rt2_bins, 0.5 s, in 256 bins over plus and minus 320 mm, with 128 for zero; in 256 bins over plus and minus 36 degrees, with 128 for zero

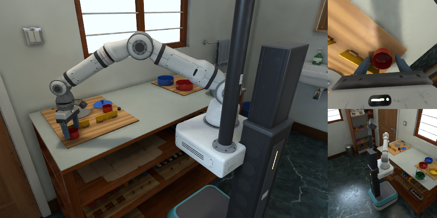R 451 573 41, 1 0 -100, -72 69 -1, 74. Base. Camera -453 713 541, 72 -54 -43, -60 -80 -1

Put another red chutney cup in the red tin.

0 128 128 128 128 128 128 146 128 128 128
